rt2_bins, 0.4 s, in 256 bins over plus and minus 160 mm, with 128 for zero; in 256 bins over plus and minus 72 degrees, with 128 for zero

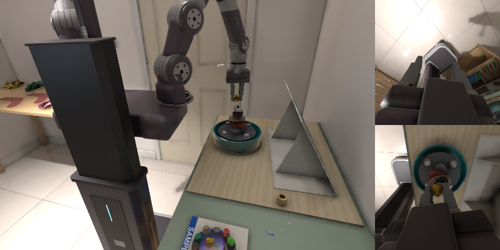R 296 -387 1025, 0 0 -100, 20 -98 0, 26. L 296 356 1006, 0 0 -100, 58 -82 0, 66. Base. Camera -603 -441 1367, 84 27 -47, 28 -96 -6

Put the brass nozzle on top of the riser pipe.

0 111 121 120 128 128 128 211 128 128 128 128 128 128 77 128 128 128
